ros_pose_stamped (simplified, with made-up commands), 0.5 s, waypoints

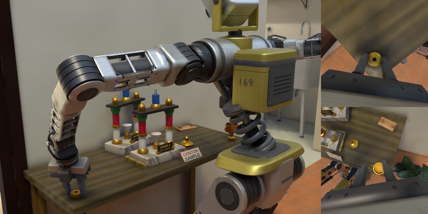R 318 -340 207, 37 20 -91, 48 -88 0, 40. L 309 425 21, 19 -24 -95, -78 -63 0, 36. Base. Camera -617 893 532, 72 -65 -24, -67 -74 -1
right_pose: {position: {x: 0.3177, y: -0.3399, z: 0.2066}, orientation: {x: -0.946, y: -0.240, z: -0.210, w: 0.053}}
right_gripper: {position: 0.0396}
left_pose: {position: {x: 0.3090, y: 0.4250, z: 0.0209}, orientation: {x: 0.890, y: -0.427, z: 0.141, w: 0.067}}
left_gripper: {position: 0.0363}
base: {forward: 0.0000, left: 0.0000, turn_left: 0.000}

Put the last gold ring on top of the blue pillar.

right_pose: {position: {x: 0.3176, y: -0.3402, z: 0.2066}, orientation: {x: -0.946, y: -0.240, z: -0.210, w: 0.053}}
left_pose: {position: {x: 0.3278, y: 0.3632, z: 0.0959}, orientation: {x: 0.891, y: -0.427, z: 0.141, w: 0.067}}
left_gripper: {position: 0.0263}
